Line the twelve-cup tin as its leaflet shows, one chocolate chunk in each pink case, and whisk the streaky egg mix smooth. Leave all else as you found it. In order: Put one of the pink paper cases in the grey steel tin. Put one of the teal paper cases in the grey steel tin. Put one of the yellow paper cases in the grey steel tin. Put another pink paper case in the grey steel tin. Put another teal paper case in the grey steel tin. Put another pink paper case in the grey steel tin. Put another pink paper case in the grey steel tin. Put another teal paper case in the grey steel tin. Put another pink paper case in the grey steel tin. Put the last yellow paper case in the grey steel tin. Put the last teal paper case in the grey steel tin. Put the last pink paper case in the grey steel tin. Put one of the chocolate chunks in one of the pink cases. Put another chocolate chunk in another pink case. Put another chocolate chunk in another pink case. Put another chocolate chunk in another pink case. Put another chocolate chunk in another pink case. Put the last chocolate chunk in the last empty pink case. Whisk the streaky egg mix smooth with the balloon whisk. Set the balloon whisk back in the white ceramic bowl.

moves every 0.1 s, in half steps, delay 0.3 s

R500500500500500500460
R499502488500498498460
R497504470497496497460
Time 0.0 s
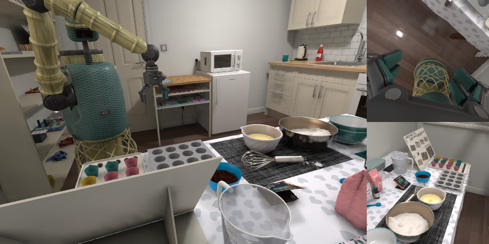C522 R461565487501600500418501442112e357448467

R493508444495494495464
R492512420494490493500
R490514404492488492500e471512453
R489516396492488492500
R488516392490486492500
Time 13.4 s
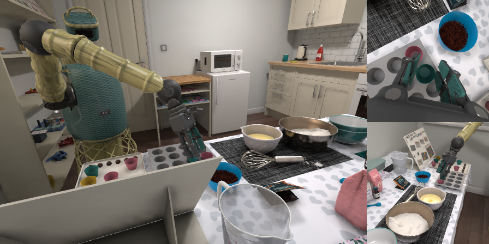C522 R507593399537591480452500412046e377490427

hold
R500496500
R493482497
R483468496
R454464488e453472490
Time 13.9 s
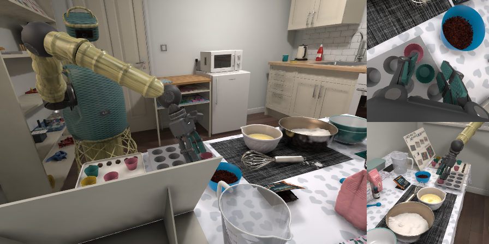C522 R506595399537591480453500412056e377491427

R427472478500500500503e430468481
R407482470500502500503e417468478
R396492468500502500503
R394496469
R394498469
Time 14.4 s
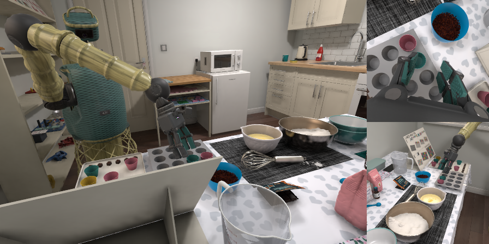C522 R494588395537590480453500412059e367485425

R394500469502500502500e404488477
R394498469e400494475
R394498469e401492481
R394498469e403494487
R394498469e401498490
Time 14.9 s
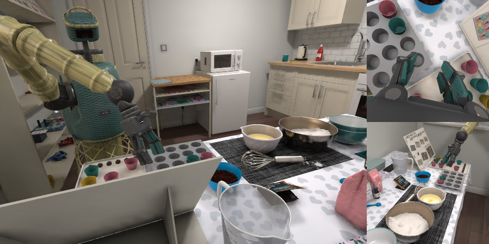C522 R465587386538590480452500412059e342477420

R394498469e402502492
R401498469e404506493
R407500472
R425504476
R445506484
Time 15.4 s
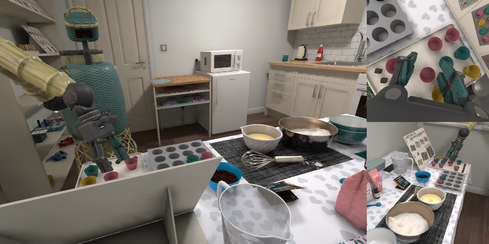C522 R436586377538590480452500412059e315476417

R465506490
R480506494
R491504498
hold
hold
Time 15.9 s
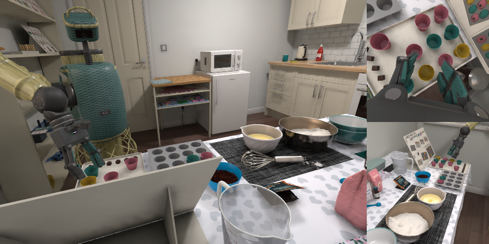C522 R419588372537590480452500412059e297478416

hold
R503514497
R505528495e511516485
R505534497e511516485
R502528500e510508491
R500514502e507502496
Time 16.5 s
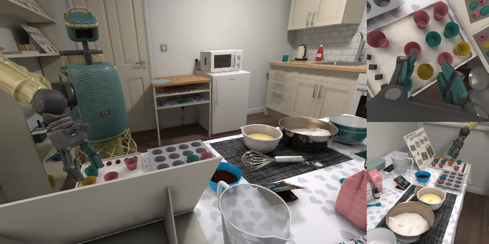C522 R419590371537591480452500412059e297478416

Re502500500
hold
R500500500500500500485
hold
hold
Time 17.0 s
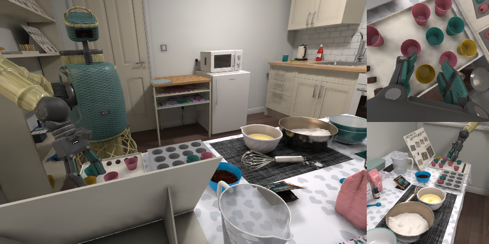C522 R419595371537591480452500412059e299481413

hold
R500498502
R502484502
R507466503
R522454507
R542452513
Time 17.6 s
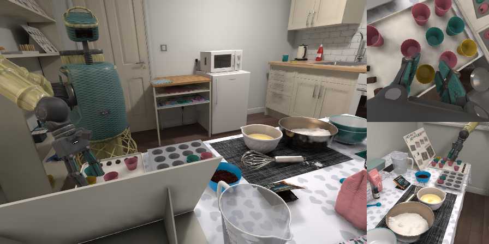C522 R420595371537591480452500412046e299481414

R566464520
R584480526e571490504
R593492530
R595498532
R595498532e590498506
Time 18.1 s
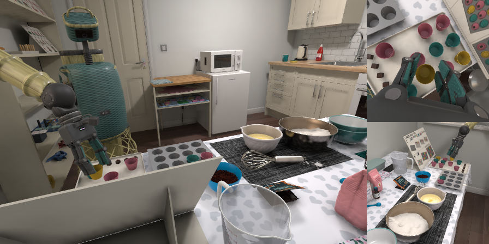C522 R431584375537591480452500412046e309476416

R597500531e585504505
R595502530e586506509
R595500532
R595498532
R593500530
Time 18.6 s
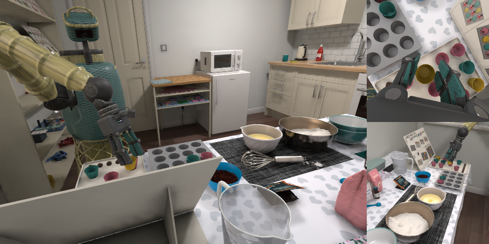C522 R455583383537591480452500412046e329476418

R588502527e575518514
R580504525e566522510
R560508519
R545510517
R529508510
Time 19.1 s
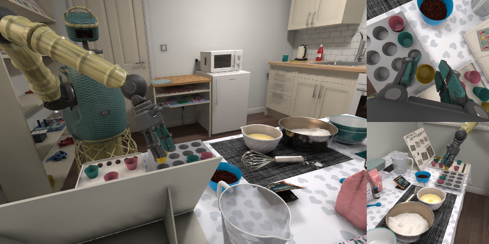C522 R481584391537591480452500412046e353479422

R515508505
R506504501
hold
R500500502
hold
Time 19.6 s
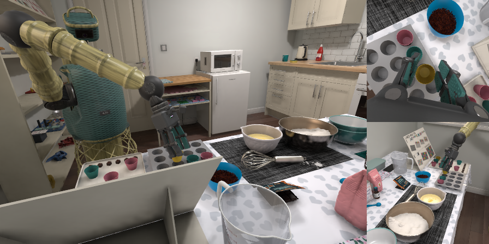C522 R492586395537591480452500412046e363483424

R500502500
R500516500
R500532502
R502538502
R500532500500500500510e509514494
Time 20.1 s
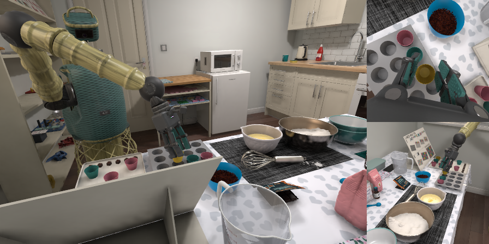C522 R492587395537591480452500412046e363483425

R498518500e503510493
hold
R500500500
R500498500
R496486499
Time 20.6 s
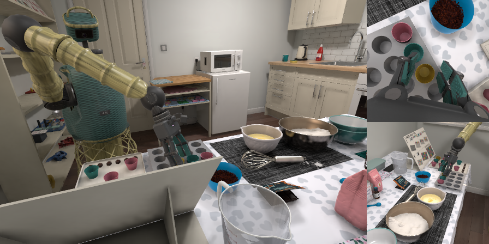C522 R493595395537591480452500412056e366486424

R488470501
R464464504
R438468506500500500503
R417480506500500500503e428462500
R407490507e421464497
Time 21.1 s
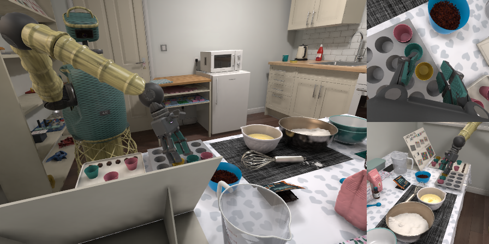C522 R490591395537591480452500412056e364484424

R401494508e420464502
R403496508e421468504
R412498508e427474504
R419502506e435480504
R436504506e451486503
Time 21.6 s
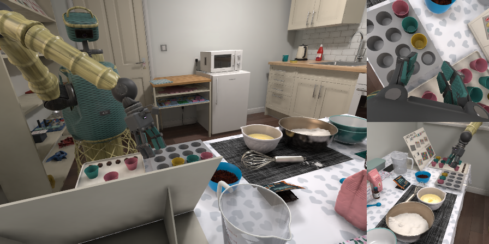C522 R466586397538590480452500412059e345473425

R456504504
R472506502
R482508502
hold
hold
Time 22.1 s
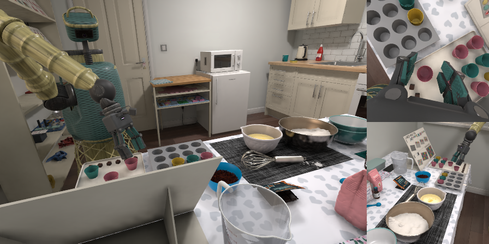C522 R449587398538590480453500412059e329467426

hold
R502514500
R504528499
R504534499
R502528500
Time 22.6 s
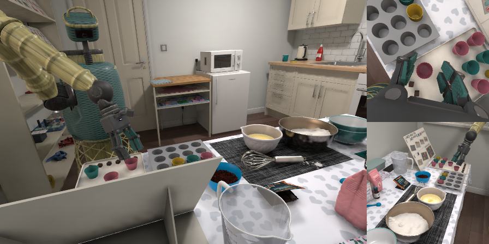C522 R447588398537591480452500412059e328467426

R500516500
hold
hold
R500498500500500500485
hold
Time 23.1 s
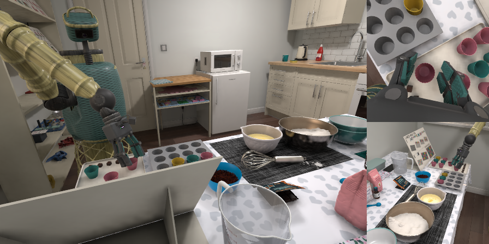C522 R448595398537591480453500412059e333468426

hold
hold
R500498502
R502484502e489502496
R506468499
R521454495
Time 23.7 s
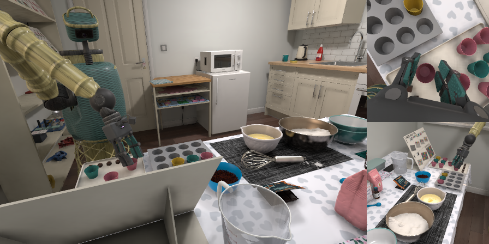C522 R448595398537591480453500412046e333468426

R543452490
R568466485
R583484479e556528485
R588496480e564534485
R582502481e565534489
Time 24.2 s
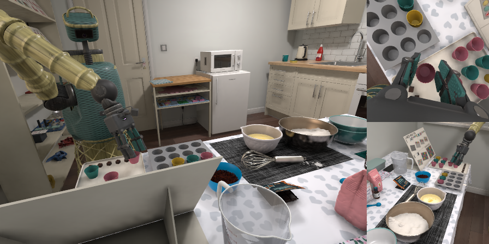C522 R453586397537591480453500412046e331468426

R565506487e554528492
R547510489
R529510493
R518508496
hold
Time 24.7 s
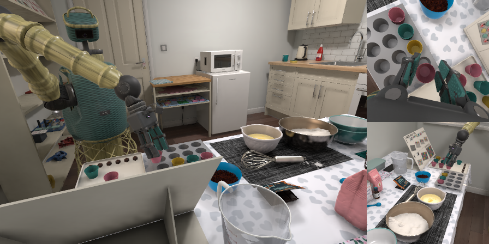C522 R474585392536591480452500412046e347477422

R502500500
hold
hold
R498516502
R498534502
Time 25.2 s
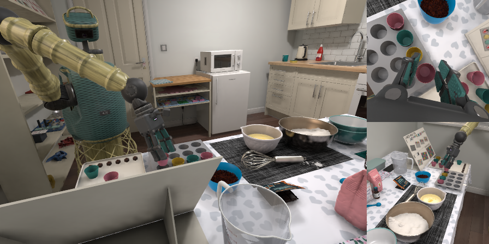C522 R479587391537591480452500412046e351479422

R500540500
R500534500500500500510
R498520502
hold
hold
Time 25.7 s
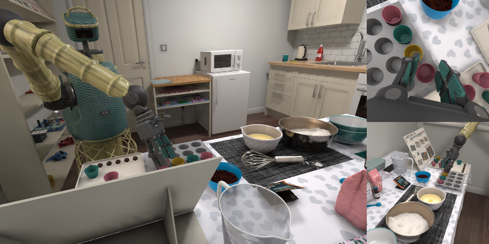C522 R479593391537591480452500412046e354481421

R500496498
R495484497
R488470492e476494495
R470464478e456494485
R448470459500500500503e438496479
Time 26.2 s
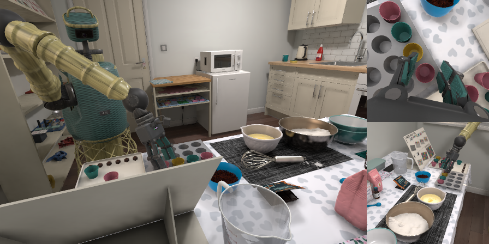C522 R478595391537591480452500412056e355481421

R430480446e427500476
R425490441e422508473
R422494438
R420498438
R425498441
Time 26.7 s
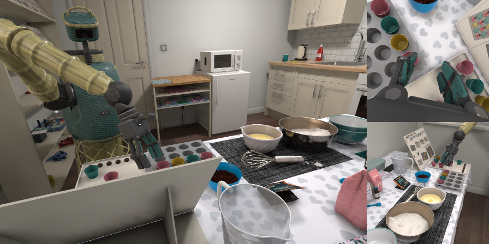C522 R465587381537591480453500412059e341480418

R433500448e434518478
R448502459
R460506470
R475506481
R487504489
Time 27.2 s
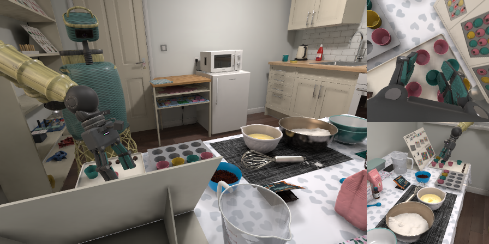C522 R445587365537591480452500412059e321483411

R495504495
hold
hold
hold
hold
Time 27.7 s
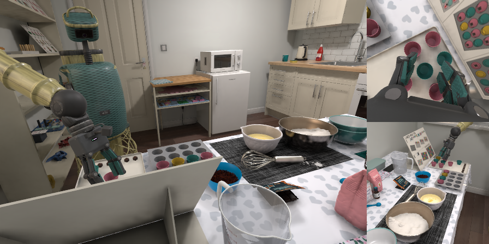C522 R440588360537591480452500412059e315485409

R504514499
R506526499
R506532499
R502528500
R500514500
R500504500
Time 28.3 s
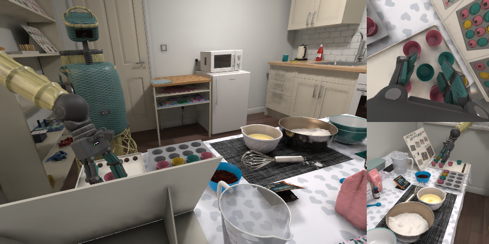C522 R441592360537591480452500412059e317486409

hold
R500500500500500500485
hold
hold
hold
R500490502
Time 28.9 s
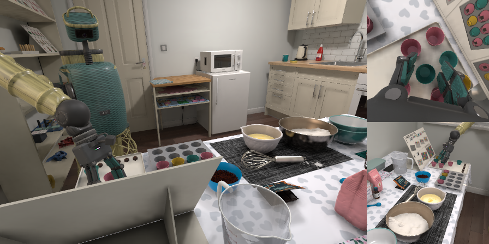C522 R441595360537591480452500412056e319487408

R503472503e490498502
R515456511
R530450522
R552458538
R570476554
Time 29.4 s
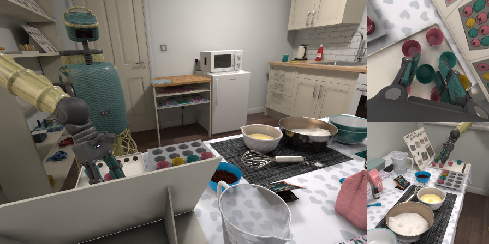C522 R441593360537591480452500412046e318487408

R582490561e570484521
R584498563e574490520
R582500563e578490525
R584500565e578492527
R584500565e578494529
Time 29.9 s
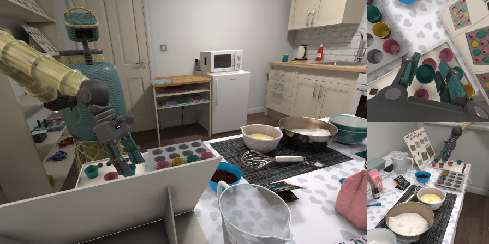C522 R456584372537591480452500412046e330481414

R582500563e577496532
R584498563e575500532
R584498565e577502534
R584500563e575504534
R584500563e574508537
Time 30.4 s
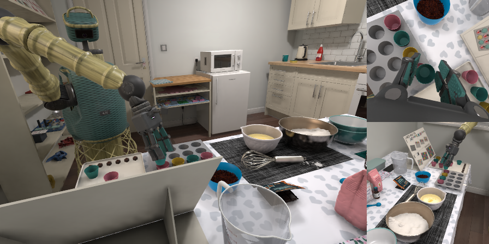C522 R480584389537591480452500412046e351479422

R582502561e572512537
R577502558e568514536
R565504551e558514530
R550508538e544514523
R532510525e530512516
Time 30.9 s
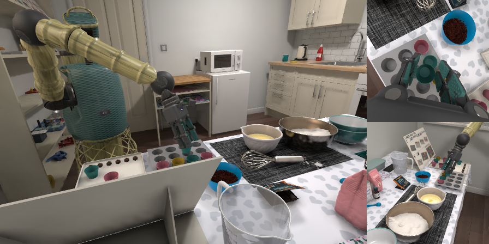C522 R503584407537591480452500412046e373481432

R520510516e519508510
R510506508e509504504
Re504502501
hold
R500500500
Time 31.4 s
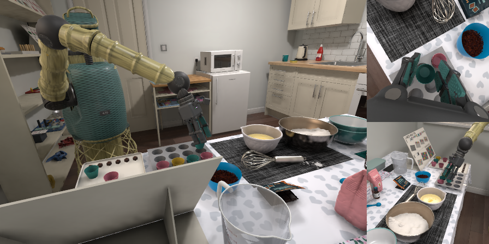C522 R515586417537591480452500412046e384485438

hold
R500510500
R502526502
R502538502
R502538502
R500526500500500500510
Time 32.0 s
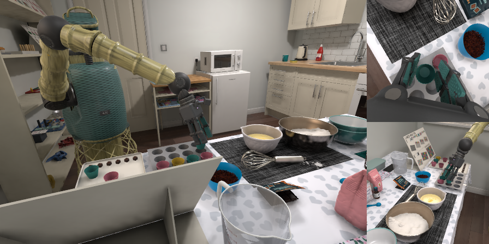C522 R516587417537591480453500412046e385485438

R498510500
hold
hold
R498490498
R494474493e484492493
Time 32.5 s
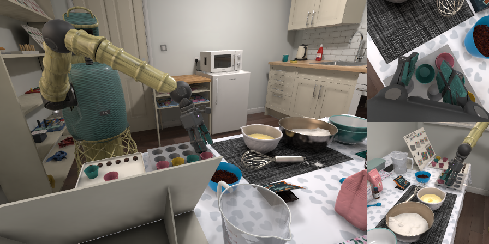C522 R516595417537591480453500412057e388488438

R477464481e468486485
R454466461e449480475
R434476445500500500503e437480465
R423486433e427484459
R419496430e425490458
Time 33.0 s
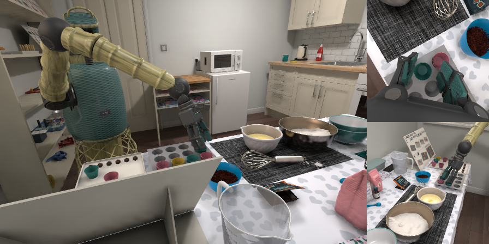C522 R514591415537591480453500412056e384486436

R416498429e425494458
R416498429e423496460
R419496430e424500462
R418498428e424502462
R418498428e422504464
